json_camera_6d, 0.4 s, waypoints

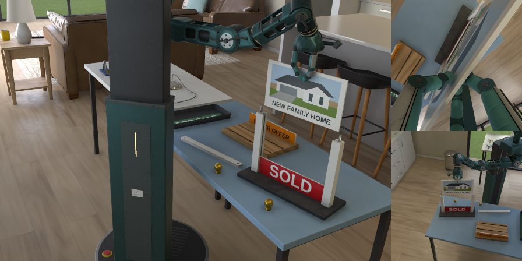R 370 -182 1479, -2 91 42, -72 27 -64, 0, tips 0 -13 151, 5 3 152, -5 3 151. Base. Camera 890, 3 -91 -41
{"arm": {"position": [0.370, -0.182, 1.479], "rotation": [0.697, 0.313, -0.645, -0.716, 0.274, -0.642], "gripper": 0.000, "thumb": [0.000, -0.013, 0.151], "index": [0.005, 0.003, 0.152], "middle": [-0.005, 0.003, 0.151]}, "base": [0.000, 0.000, 0.000]}

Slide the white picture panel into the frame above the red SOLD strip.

{"arm": {"position": [0.367, -0.168, 1.485], "rotation": [0.691, 0.317, -0.650, -0.722, 0.255, -0.643], "gripper": 0.041, "thumb": [0.000, 0.015, 0.132], "index": [-0.032, -0.019, 0.114], "middle": [0.030, -0.017, 0.115]}, "base": [0.000, 0.000, 0.000]}
